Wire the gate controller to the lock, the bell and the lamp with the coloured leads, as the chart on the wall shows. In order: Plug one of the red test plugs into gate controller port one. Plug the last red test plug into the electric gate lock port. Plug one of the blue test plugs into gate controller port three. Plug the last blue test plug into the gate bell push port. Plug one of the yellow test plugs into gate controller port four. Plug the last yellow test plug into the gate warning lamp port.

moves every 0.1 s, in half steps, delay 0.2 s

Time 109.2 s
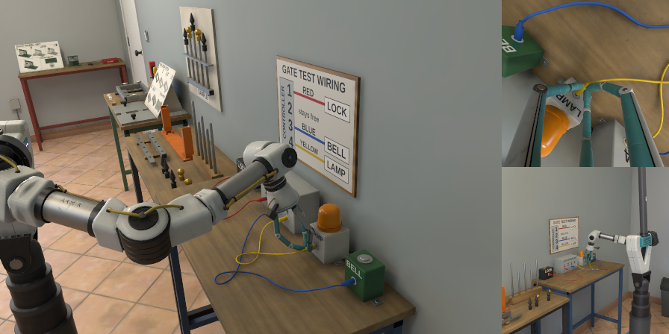C524 R526672500536593498446522581005t500487698i506505697m497506697e439613436

R511492510503498493500
R509494511503498493500m530471478
R504498510i465476478m530471477
R503498508
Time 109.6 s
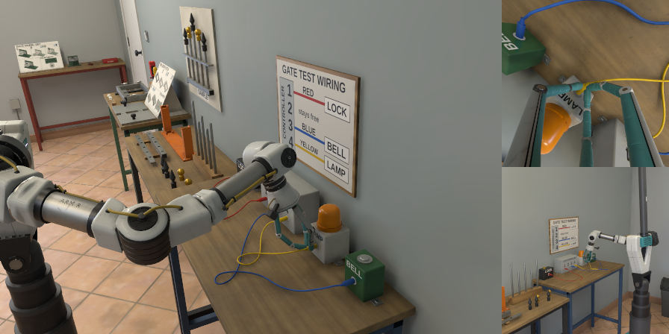C524 R527671500538592500446523581005t500488698i506505697m498506697e439614436

R506498506
hold
R506496506
hold
hold
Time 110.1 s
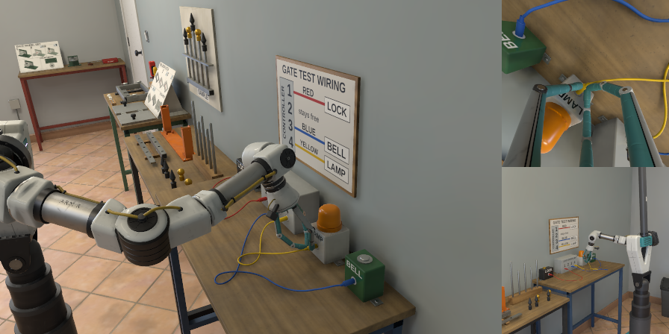C524 R527671500539592500446523581005t500488698i506505697m498506697e439614436

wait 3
Rm529470477
hold
hold
R502496503
R498498501500500500500t500526490i473482485m523477484
Rt500509497i491493496m508492496
Rt500499500i501500500m500501500
Rt500499500i501500500m499501500
R498498501t500499500i501501500m499501500
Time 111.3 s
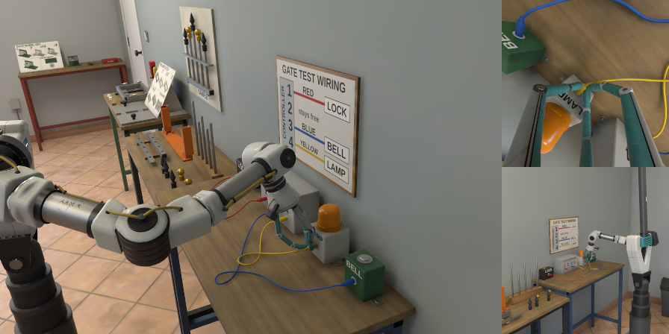C524 R527671500539592500446523581005t500487698i506506697m497506697e439614436

Rt500499500i501501500m498501500
Rt500497500i503501500m497501500
hold
hold
Rt500501500
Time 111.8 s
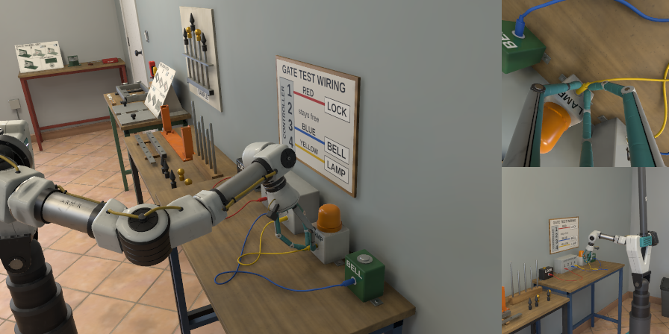C524 R528671501539592500446523581014t500483699i509508697m494508698e439614436

Rt500502500
hold
R496496500i502500500
R493494500
R489488498
R481474493
R472458489t500498500i507502502m493502501e494482473
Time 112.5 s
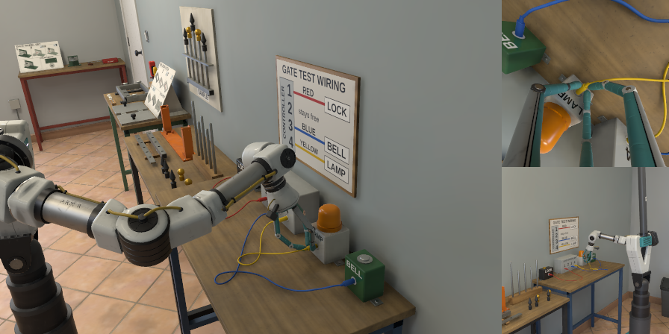C524 R527671500539592500446523581014t500484699i510508697m493508698e438614435

R460440485503500493500t500491500i515505502m487505501
R448426481505500485500t500486501i516507502m483507501
R437414476508498476500t500489501i510505501m487505501
R431406473509498470500
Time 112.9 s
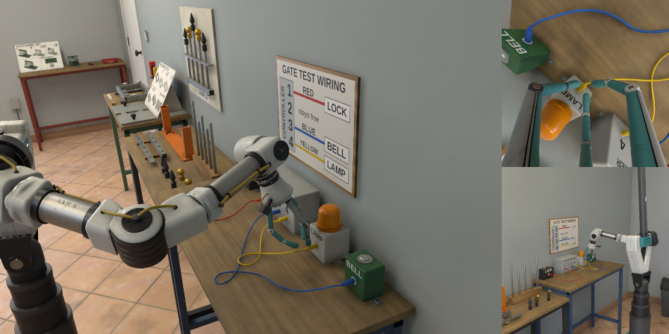C524 R523664498541591501446523581032t500477699i520512699m483512699e437612431

R433408474511498472500t500498500
R439414479509498477500i500501500
R451428484506498487500
R461442487503498493500
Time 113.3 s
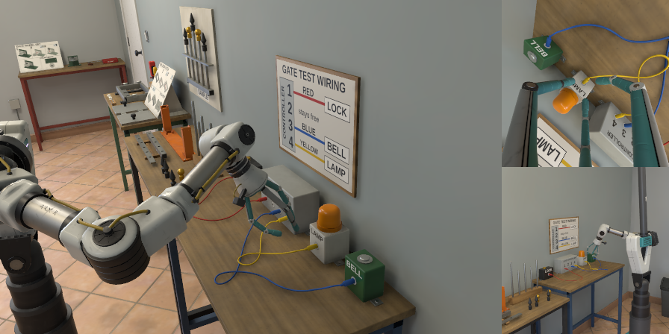C524 R513649494555583506450528582049t500469700i527515699m473515700e431609416

R474460493
R483476496
R492488498500500500500
hold
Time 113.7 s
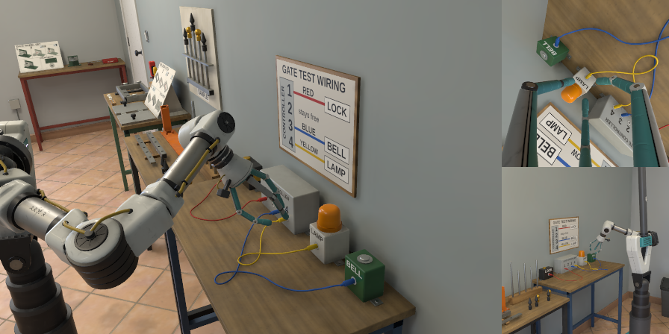C524 R507640492559580508450528582049t500469700i527516699m473515700e427606409

hold
hold
hold
hold
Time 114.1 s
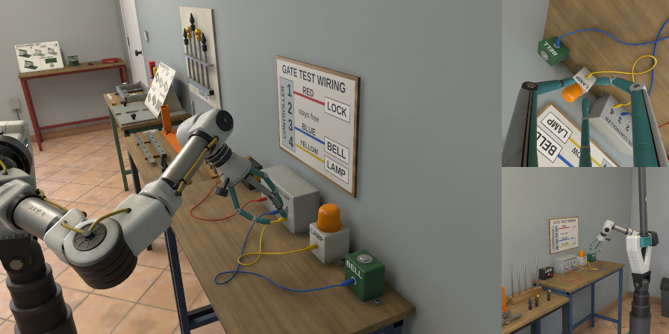C524 R507639492559580508450528582049t500469700i527516699m473515700e427605409

hold
hold
hold
hold
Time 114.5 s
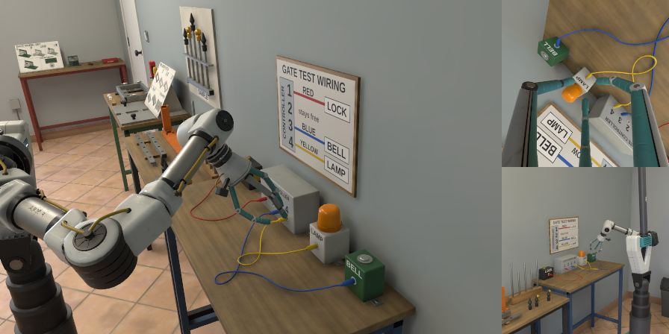C524 R507639491559580508450528582049t500469700i527516699m473515700e427605409

hold
hold
hold
hold
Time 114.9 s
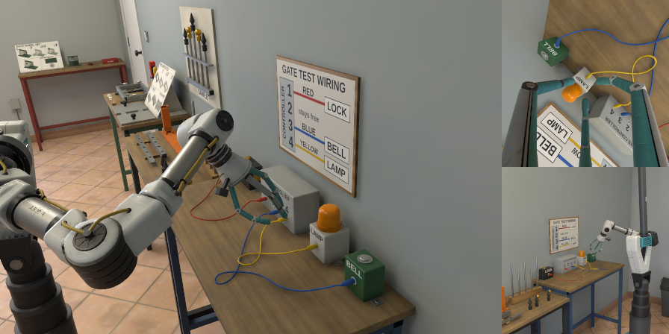C524 R507639491559580508450528582049t500469700i527516699m473515700e427605409

done
